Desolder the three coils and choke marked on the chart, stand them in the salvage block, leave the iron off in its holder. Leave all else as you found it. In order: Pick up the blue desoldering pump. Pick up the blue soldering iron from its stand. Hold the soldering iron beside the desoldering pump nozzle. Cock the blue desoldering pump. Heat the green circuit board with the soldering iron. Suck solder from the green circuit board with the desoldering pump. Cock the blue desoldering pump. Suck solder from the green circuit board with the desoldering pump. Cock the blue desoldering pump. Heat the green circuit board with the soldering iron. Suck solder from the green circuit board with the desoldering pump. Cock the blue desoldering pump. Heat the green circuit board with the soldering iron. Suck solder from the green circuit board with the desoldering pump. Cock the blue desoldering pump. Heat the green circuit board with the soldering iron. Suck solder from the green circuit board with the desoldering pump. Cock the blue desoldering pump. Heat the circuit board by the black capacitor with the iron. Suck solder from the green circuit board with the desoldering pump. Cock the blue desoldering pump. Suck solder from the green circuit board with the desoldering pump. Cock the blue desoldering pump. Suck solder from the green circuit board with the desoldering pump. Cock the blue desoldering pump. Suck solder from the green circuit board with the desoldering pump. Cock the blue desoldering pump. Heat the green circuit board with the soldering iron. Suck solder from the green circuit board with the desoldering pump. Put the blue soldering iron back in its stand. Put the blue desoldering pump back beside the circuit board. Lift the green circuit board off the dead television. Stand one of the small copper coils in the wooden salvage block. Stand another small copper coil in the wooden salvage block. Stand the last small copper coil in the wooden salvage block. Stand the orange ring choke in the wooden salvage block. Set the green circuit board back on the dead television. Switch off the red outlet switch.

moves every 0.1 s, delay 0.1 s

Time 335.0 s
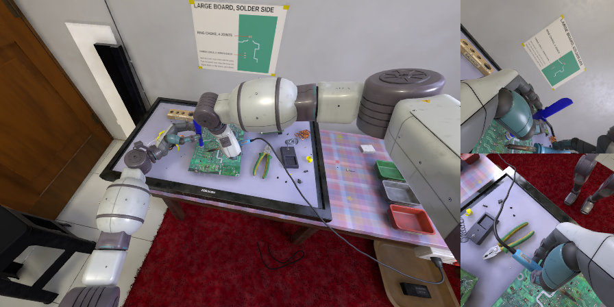C552 R504646380520572567524562426012t521542653i531575654m506575654e580559328 L462640386600500509509500400022t522464653i530420655m506424655e412648242 E500552

R492506507
R495505503 L501501500501500501500
R499503500500499500500 L500500500501500501500
R500503500 L501501500
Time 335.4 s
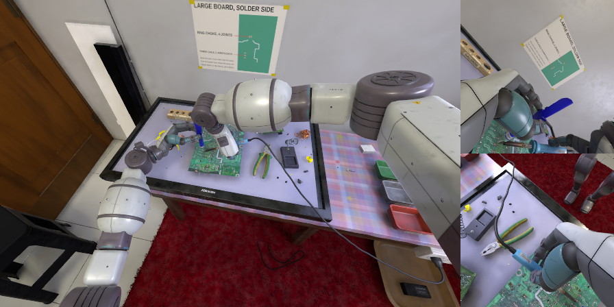C552 R502649382520572566524562425012t521542653i531575654m506575654e578560328 L463640386600500509509501400022t522464653i530420655m506424655e412648241 E500552

R500502500 L501501500501500500500
R499501499
L500501500
hold
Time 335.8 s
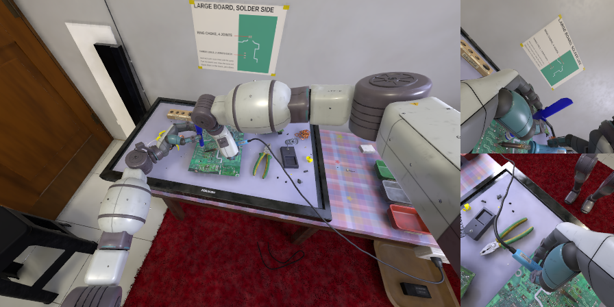C552 R502650382519572567525562426012t521542653i531575654m506575654e577560328 L463640386600500509509502400022t522464653i530420655m506424655e413648242 E500552

Rt501529488m500491496
hold
Lt500496499
hold
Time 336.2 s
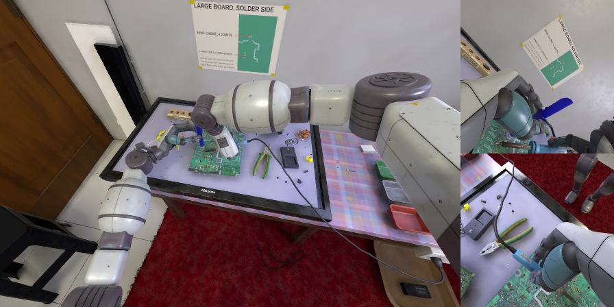C552 R502649382519572567524562426012t521542653i531575654m506575654e577560328 L463641386600500509509502400022t522464653i530420655m506424655e413649242 E500552

hold
hold
hold
hold
